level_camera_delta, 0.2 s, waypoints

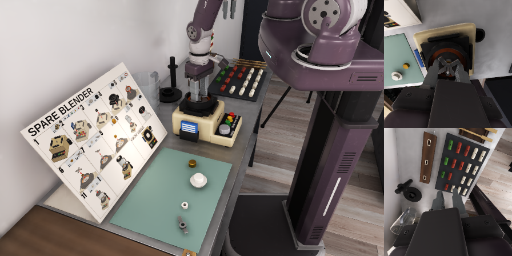R 159 319 1288, 0 100 0, 99 0 11, 22. L 22 481 872, 0 100 0, 65 0 76, 40. Base. Camera 632, 0 58 81, 100 1 0

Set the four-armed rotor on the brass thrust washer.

R500500500 L500500500500500500515 B500500500
